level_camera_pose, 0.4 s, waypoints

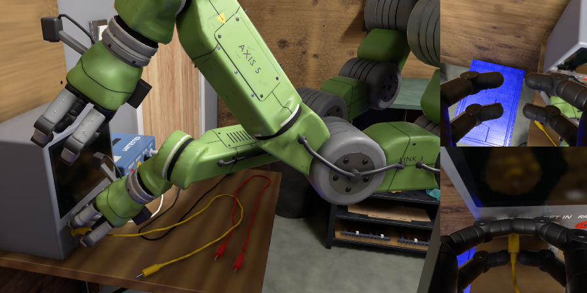R -250 413 609, -76 62 18, 22 0 97, 0, tips 18 -5 131, 18 4 132, -18 11 130, -18 -12 130. L -200 191 461, -60 80 4, 6 -1 100, 19, tips 18 18 130, 18 -17 131, -18 -18 130, -18 18 131. Base. Camera 1324, 0 38 92, 100 -1 0
R437603402424562518522500597000t500500500i500500500m500500500r500500500 L450548365440580504506499600019t500500500i500500500m500500500r500500500 B500500500

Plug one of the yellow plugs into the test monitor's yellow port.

R435603403423562516521500598000t500516488i500476481m500478485r500522485 L450548365440580504506500600019t500500501
